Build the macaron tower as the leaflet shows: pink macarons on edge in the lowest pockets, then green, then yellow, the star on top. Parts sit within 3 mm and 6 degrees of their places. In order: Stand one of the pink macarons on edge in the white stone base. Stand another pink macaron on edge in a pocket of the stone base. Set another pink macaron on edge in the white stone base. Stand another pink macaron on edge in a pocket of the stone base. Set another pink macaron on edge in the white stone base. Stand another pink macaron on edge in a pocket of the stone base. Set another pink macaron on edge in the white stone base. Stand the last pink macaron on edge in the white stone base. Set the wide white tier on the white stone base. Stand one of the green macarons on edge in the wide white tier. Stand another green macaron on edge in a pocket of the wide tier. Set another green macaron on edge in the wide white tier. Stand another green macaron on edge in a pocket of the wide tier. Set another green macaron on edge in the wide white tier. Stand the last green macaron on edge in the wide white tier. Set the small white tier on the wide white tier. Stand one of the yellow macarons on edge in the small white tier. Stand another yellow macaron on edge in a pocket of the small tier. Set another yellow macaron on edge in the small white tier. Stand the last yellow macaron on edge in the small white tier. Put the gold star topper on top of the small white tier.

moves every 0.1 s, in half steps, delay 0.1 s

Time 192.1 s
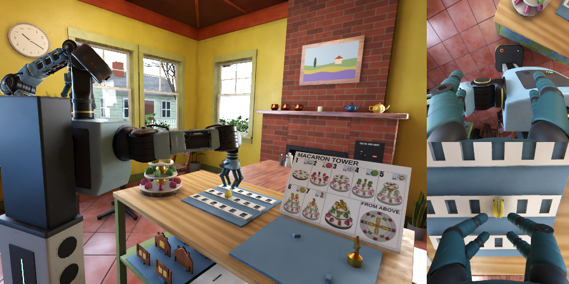C508 R524595524500600500426500567031t519476631i519524631m481523631r481477631e510527450 L358501488500600500594500465112t519566631i519434631m481434631r481566631e292485494

hold
hold
R496498500
hold
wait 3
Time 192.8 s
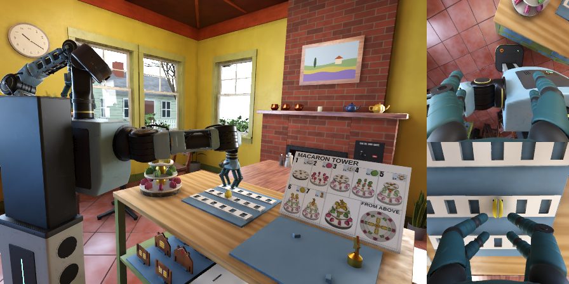C508 R524595525500600500425500567031t519476631i519524631m481523631r481477631e510527450 L358501488500600500594500465112t519566631i519434631m481434631r481566631e292485494

R498520499
R498540499502502501500
R499552497
R499548497t500504500i500495500m500495500r500504500
R499538497
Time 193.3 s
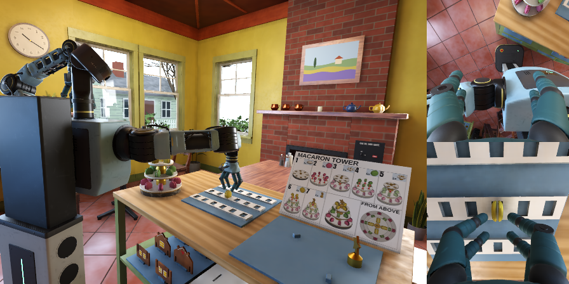C508 R524601525500600500426500567031t519476631i519523631m481523631r481477631e510530451 L358501488500600500594500465112t519566631i519434631m481434631r481566631e292485494

R498526499t500504500i500495500r500504500
R499514497t500504500i500495500m500495500r500504500
Rt500504500r500504500
Rt500502500i500496499m500497499r500503499
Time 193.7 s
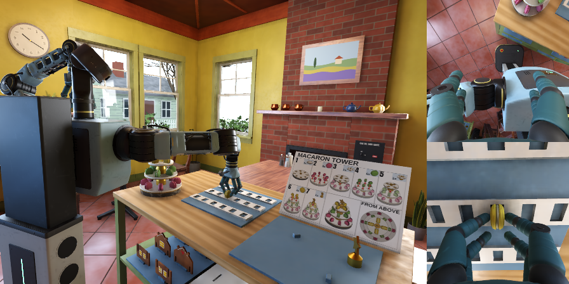C508 R524605525500600500426500567020t519481631i519518631m481518631r481481631e509531452 L358501488500600500594500465112t519566631i519434631m481434631r481566631e292485494

R498496499t500504499i500492497m500493498r500507498
R498474499i500491497
R494446504t500506498i500490497m500493498r500507498
R468416524
